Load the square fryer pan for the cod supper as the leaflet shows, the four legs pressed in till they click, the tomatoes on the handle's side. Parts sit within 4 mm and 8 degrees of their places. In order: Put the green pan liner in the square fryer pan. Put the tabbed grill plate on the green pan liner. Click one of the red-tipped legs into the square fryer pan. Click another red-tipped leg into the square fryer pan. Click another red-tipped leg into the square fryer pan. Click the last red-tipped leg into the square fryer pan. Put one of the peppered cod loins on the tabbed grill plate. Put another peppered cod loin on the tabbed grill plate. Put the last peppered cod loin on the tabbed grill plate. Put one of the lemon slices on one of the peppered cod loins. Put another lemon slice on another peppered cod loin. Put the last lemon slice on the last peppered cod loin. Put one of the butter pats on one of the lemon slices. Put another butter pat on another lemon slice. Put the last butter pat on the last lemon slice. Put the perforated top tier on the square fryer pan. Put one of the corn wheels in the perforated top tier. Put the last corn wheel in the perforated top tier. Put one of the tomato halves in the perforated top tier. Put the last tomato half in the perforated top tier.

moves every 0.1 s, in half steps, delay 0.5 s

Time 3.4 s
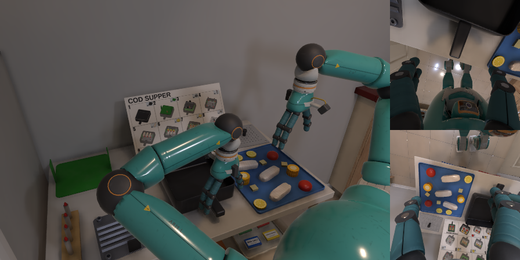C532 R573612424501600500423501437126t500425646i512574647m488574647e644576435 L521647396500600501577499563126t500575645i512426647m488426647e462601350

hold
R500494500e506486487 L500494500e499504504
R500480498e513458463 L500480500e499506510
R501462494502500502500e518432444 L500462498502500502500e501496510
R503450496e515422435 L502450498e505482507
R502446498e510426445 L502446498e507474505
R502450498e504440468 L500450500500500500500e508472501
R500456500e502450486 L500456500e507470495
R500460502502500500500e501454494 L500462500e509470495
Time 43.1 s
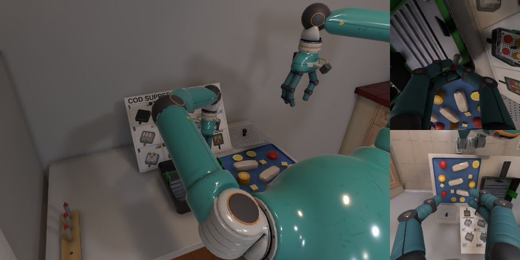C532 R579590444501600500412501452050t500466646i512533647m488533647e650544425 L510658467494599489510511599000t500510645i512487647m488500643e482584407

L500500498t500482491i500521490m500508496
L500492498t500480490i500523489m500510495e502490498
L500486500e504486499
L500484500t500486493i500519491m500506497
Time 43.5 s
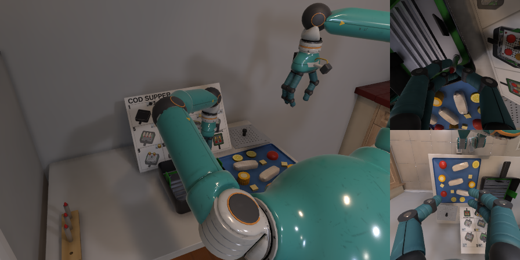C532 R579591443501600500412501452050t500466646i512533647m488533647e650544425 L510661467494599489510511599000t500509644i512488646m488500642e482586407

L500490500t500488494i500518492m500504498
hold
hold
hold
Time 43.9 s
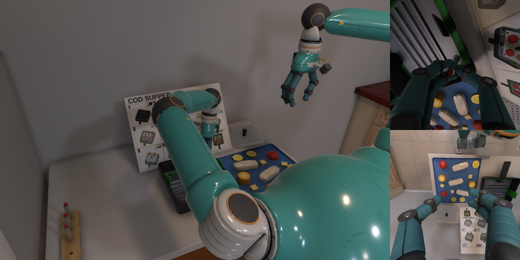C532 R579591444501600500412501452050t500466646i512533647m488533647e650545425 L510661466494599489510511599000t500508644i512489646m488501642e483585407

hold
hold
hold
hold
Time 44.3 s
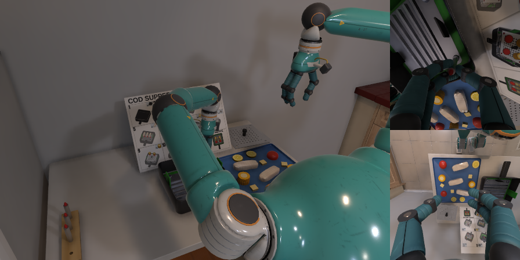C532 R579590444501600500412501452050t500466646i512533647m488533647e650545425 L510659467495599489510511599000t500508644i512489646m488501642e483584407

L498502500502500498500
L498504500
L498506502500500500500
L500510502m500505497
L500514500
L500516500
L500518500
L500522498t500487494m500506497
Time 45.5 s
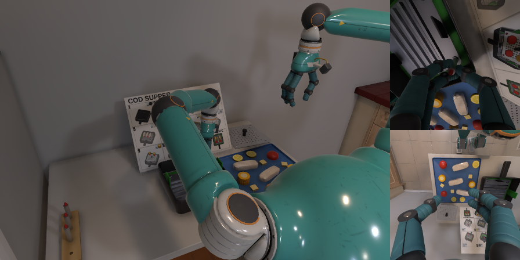C532 R579590444501600500412501452050t500466646i512533647m488533647e650545425 L510661467495599490510511599000t500508644i512489646m488501642e482585407

L501502496
L501494496
L502488498
Lt500482490i500518492m500507496
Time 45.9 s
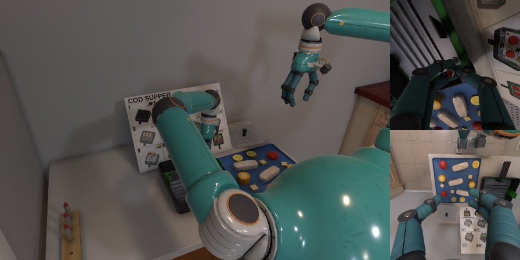C532 R579591443501600500412501452050t500466646i512533647m488533647e650545425 L510663467495599490510510599000t500507643i512490645m488501642e482586407

L500494500t500487493i500514494m500504498
hold
hold
Lt500486493
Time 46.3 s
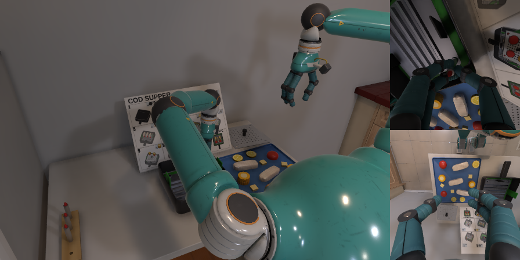C532 R579591444501600500412501452050t500466646i512533647m488533647e650545425 L510662467495599490510511599000t500506643i512490646m488501642e482586407

hold
hold
L498500502
L495500503500498500500
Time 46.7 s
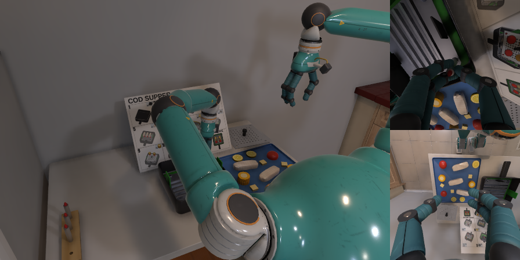C532 R579590444501600500412501452050t500466646i512533647m488533647e650545425 L510661467495599490510511599000t500507643i512490646m488501642e482585407

L495502503
L495506503500498500500
L498508502
L500508500
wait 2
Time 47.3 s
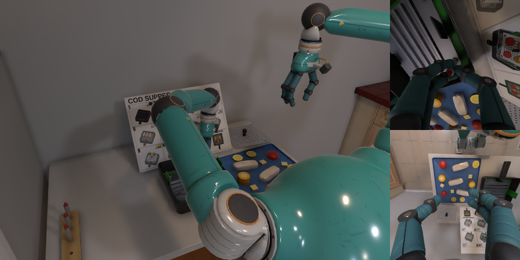C532 R579590444501600500412501452050t500466646i512533647m488533647e650545425 L509661467495599490509511599000t500507644i512490646m488501642e482585407

Lt500501499i500495500m500501500
Lt500511499i500492499m500501500
Lt500509497m500501500
Lt500509499i500492498m500499500
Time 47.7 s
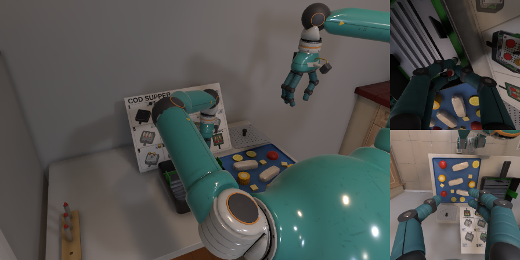C532 R579590444501600500412501452050t500466646i512533647m488533647e650545425 L509662468495599490509510599000t500507644i512490646m488501642e482586407

Lt500502501i500490499m500499500
Lt500499502i500496501
Lt500497502i500500502
hold
Lt500499500
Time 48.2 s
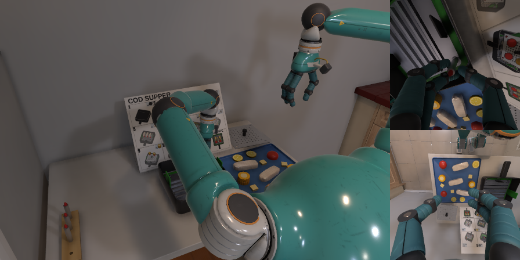C532 R579590444501600500412501452050t500466646i512533647m488533647e650545425 L509662467495599490509511599006t500515642i512483645m488502642e482586407

Li500502500
hold
hold
L502494500
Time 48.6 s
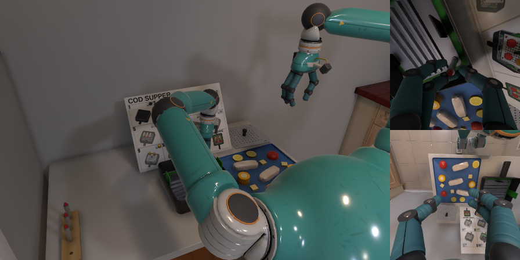C532 R579590444501600500412501452050t500466646i512533647m488533647e650545425 L509662467495599490509511599008t500515644i512478646m488501642e482586407

L504482499
L504462501
L502450500t500501500
L500464500t500502501i500499500
hold
L500500500t500502501
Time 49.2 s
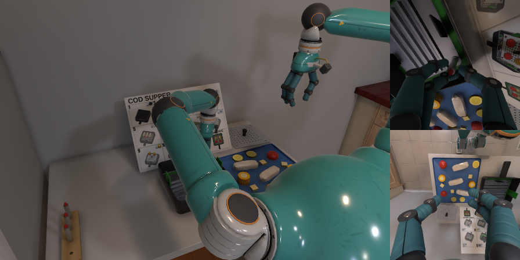C532 R579590444501600500412501452050t500466646i512533647m488533647e650545425 L509661467495599490509511599007t500515644i512480646m488501642e482586407

Lt500501501
Lt500501501i500499501m500499501
Lt500509504i500492503m500489505
Lt500523506i500478504m500472509
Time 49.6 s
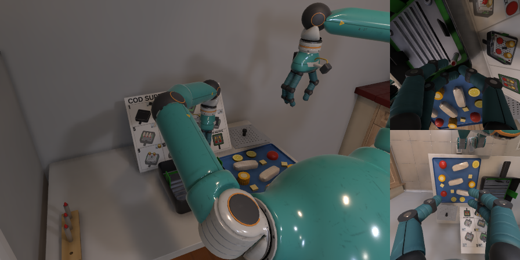C532 R579590444501600500412501452050t500466646i512533647m488533647e650545425 L510653467495599490509510599008t500516644i512480646m488501642e483582406

Lt500544503i500462503m500446508
Lt500544498i500461499m500440501
Lt500534495i500471496m500461498
Lt500518495i500481495m500474494
Lt500509497i500490497m500487496
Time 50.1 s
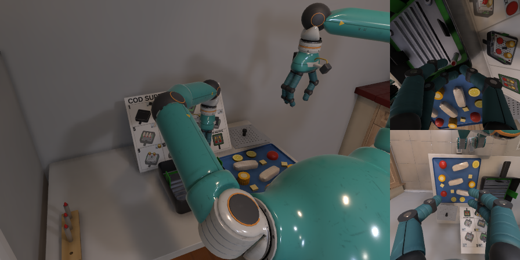C532 R579590444501600500412501452050t500466646i512533647m488533647e650545425 L510653467495599490509511599014t500519646i512477648m488499644e483582406

Lt500503499
Lt500502500
L498498500t500496500i500504500m500503500
L496480497t500488500i500512500m500511500
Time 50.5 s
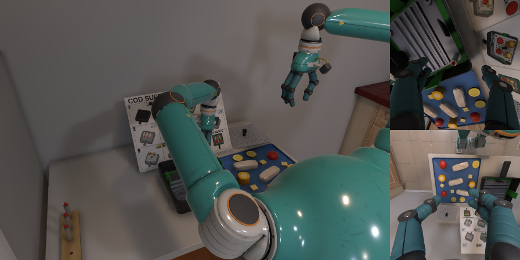C532 R579590444501600500412501452050t500466646i512533647m488533647e650545425 L510653467495599490509511599112t500566648i512436649m488439651e483582406

L487464490i500512500m500511500
L462466466500498500500t500490499i500511499m500510499
L436478440500494500500t500493499i500511499m500510499
L423490429498494498500t500494500i500511500m500510500e425472431
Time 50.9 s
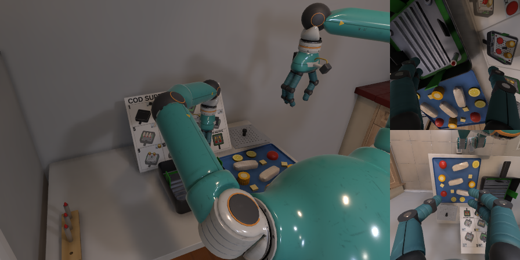C532 R579590444501600500412501452050t500466646i512533647m488533647e650545425 L510653467495599490509511599126t500575646i512427647m488427647e483582406

L420496426498494498500t500495500i500512500m500512500
L419500428t500494500i500513500m500512500
L420502426498496502500t500492500i500512500m500511500
L421500428500494502500t500491500i500512500m500512500
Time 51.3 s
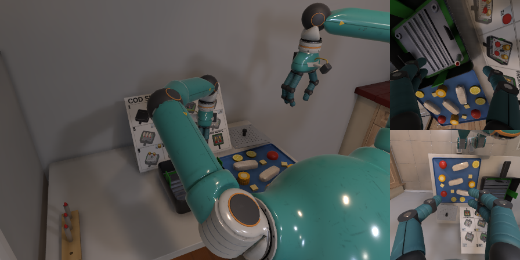C532 R579590444501600500412500452050t500466646i512533647m488533647e650545425 L506648464495599490508510599106t500562646i512440647m488439647e478578402

L421500428500494500500t500491500i500512500m500512500
L420502426498494500500t500491500i500512500m500512500e457498419
L419500428498494500500t500491500i500512500m500512500e465498420
L421500428t500490500i500511500m500512500
